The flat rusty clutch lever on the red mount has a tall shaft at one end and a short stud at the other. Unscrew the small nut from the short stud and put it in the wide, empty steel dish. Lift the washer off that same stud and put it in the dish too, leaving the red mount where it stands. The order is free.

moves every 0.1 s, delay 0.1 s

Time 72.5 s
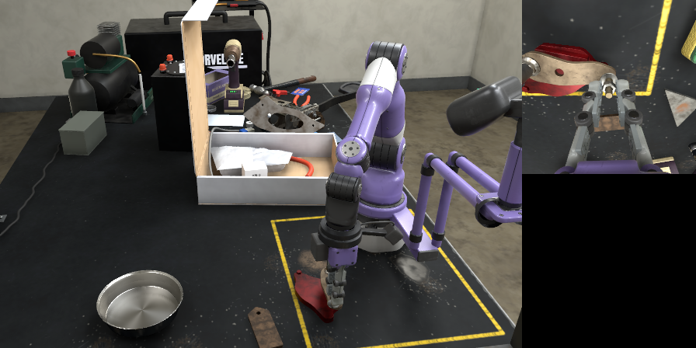C529 R532647413500600500522500403015

R500500500500538500500
R499500500500551500500
R500500500500556500500
R500500500500558500500
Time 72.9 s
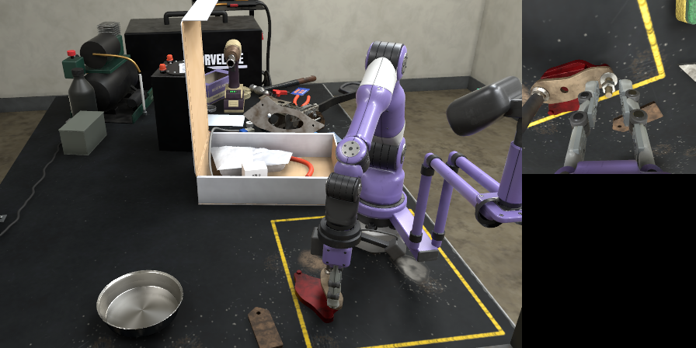C529 R532647413500600500466500406022

R500500500500559500500
R500500500500558500500
R500500500500555500500
R500500500500546500500
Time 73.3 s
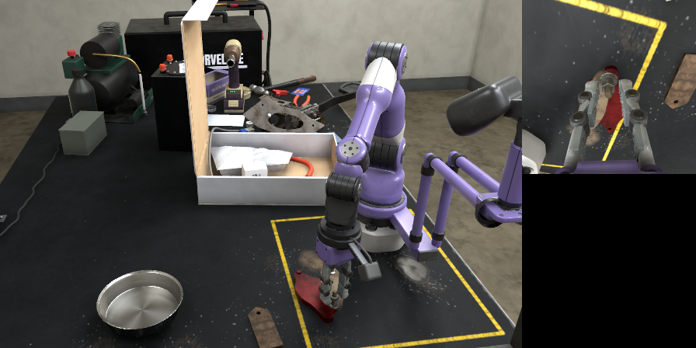C529 R532647413500600500406500467022

R500500500500536500489
R500500500500526500500
R500500500500516500500
R500499500500489500500
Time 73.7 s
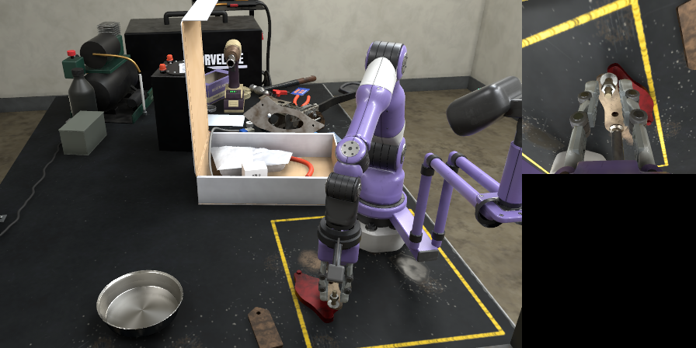C529 R532647413500600500401500516021

R500499500500462500500
R500500500500448500500
R500500500500444500495
R500499500500442500500
